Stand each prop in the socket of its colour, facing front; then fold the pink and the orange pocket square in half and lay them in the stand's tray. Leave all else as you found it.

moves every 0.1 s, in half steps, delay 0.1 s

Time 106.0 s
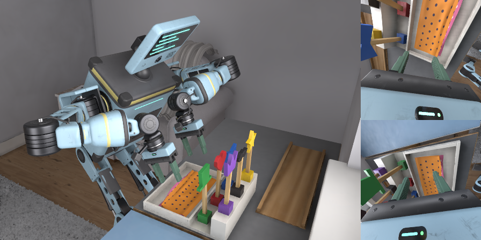C525 R497661474538591483421541545060e405609456 L522660519534591477421541545060e554594587

hold
hold
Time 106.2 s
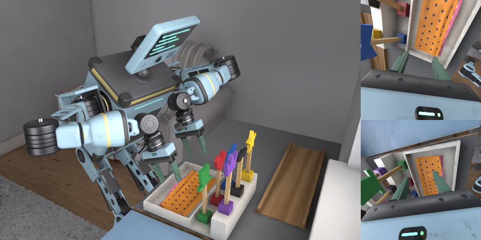C525 R497661474538591483421541545060e405609456 L522660519534591477421541545060e554594587

done
